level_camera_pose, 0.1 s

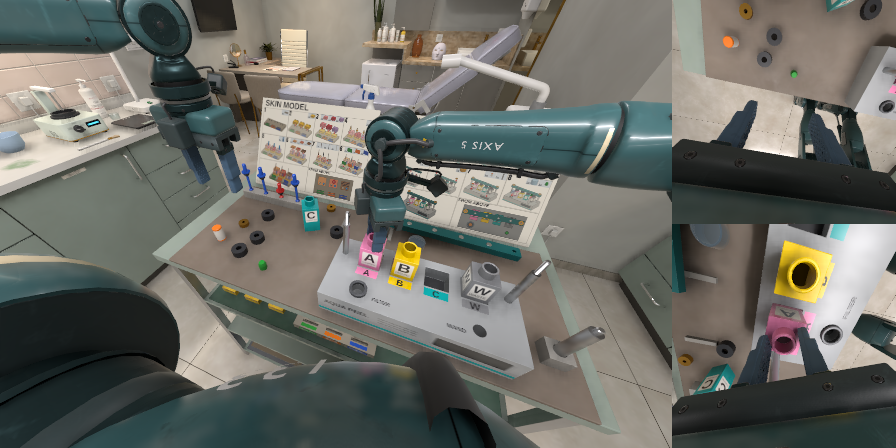R 78 331 312, 0 100 0, 10 0 -100, 34. L -209 216 345, -1 100 0, 93 1 -37, 64. Base. Camera 478, 0 68 73, 100 0 0
R520583328500600500510500400034 L448554336499600500593501463064 B500500500

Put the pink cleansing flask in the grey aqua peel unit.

R520583328500600500510500400039
